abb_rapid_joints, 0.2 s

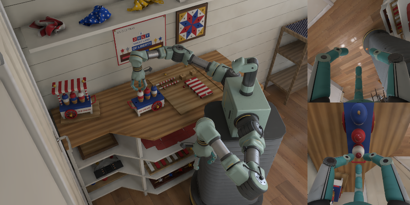R joints 106 35 -98 60 -121 121 76, 611 -312 211, -1 0 -100, 5 100 0, 27, tips 0 -21 146, 19 10 146, -19 11 146. L joints 135 71 -100 128 -108 134 -54, 304 337 278, 0 0 -100, 42 -91 0, 60, tips 0 38 147, 33 -18 146, -33 -19 147. Torso joints 320. Base. Camera 496 1109 1395, 1 -73 -68, -100 2 -4
T_ROB_R: MoveAbsJ [106.0,34.7,-98.0,59.7,-120.9,121.1,76.1], vmax, fine, tool0;
T_ROB_R: g_MoveTo 26.7;
T_ROB_R: Set_thumb [0.0,-21.5,146.4];
T_ROB_R: Set_index [18.6,10.5,146.1];
T_ROB_R: Set_middle [-18.5,10.5,146.2];
T_ROB_L: MoveAbsJ [134.6,71.2,-99.6,128.4,-108.2,134.5,-54.3], vmax, fine, tool0;
T_ROB_L: g_MoveTo 59.7;
T_ROB_L: Set_thumb [0.0,38.0,146.8];
T_ROB_L: Set_index [32.9,-18.4,146.2];
T_ROB_L: Set_middle [-32.6,-19.0,146.7];
Set_torso [320.4];
Set_base [0.0,0.0,0.0];

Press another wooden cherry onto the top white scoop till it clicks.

T_ROB_R: MoveAbsJ [105.8,34.8,-97.9,59.9,-121.0,120.9,76.3], vmax, fine, tool0;
T_ROB_R: g_MoveTo 28.6;
T_ROB_R: Set_thumb [0.0,-22.5,146.4];
T_ROB_R: Set_index [19.0,10.7,146.0];
T_ROB_R: Set_middle [-18.6,10.7,146.1];
T_ROB_L: g_MoveTo 59.8;
T_ROB_L: Set_thumb [0.0,38.3,146.0];
T_ROB_L: Set_index [33.2,-18.5,146.3];
T_ROB_L: Set_middle [-32.8,-18.5,146.3];
Set_base [-0.1,0.0,0.0];
